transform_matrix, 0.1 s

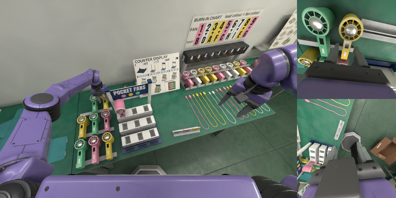R 358 -330 373, 0 0 -100, -71 -71 0, 64. L 601 328 80, -17 -5 -98, 27 -96 0, 46. Base. Head 0 54. Camera 123 0 760, 58 0 -81, 0 -100 0
right matrix: 0.707 -0.707 -0.004 0.358 -0.707 -0.707 -0.001 -0.330 -0.002 0.003 -1.000 0.373; gripper: 0.064
left matrix: 0.950 0.265 -0.167 0.601 0.261 -0.964 -0.045 0.328 -0.173 -0.001 -0.985 0.080; gripper: 0.046
base: 0.000 0.000 0.000
head: 0.000 0.949

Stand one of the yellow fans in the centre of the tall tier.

right matrix: 0.707 -0.707 -0.004 0.358 -0.707 -0.707 0.000 -0.330 -0.003 0.003 -1.000 0.373
left matrix: 0.950 0.265 -0.167 0.601 0.261 -0.964 -0.045 0.327 -0.173 -0.001 -0.985 0.052
base: 0.000 0.000 0.001
